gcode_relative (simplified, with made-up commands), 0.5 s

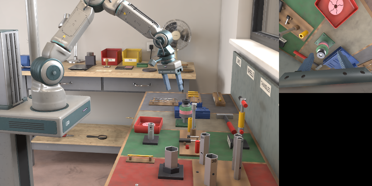R 585 175 176, 24 8 -97, -78 61 -14, 68. Base. Camera 755 -1314 522, -21 95 -24, 98 22 0

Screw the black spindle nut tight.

G91 G1 X-21.0 Y-6.9 Z12.7 A-1.4 B-6.4 C8.8 S68.3
